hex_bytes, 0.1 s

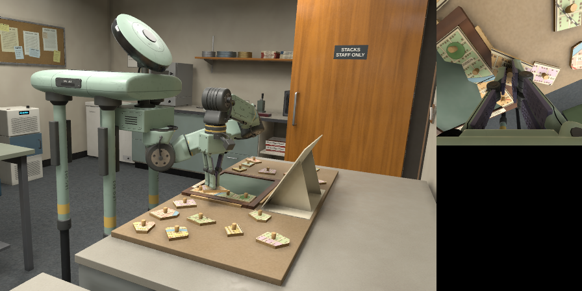R -1 314 1017, 0 100 -1, -83 0 -56, 8. Base. Camera 403, 1 20 98, 100 -4 0

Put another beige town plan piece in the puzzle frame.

7957E980380180A9E8FF8800800800
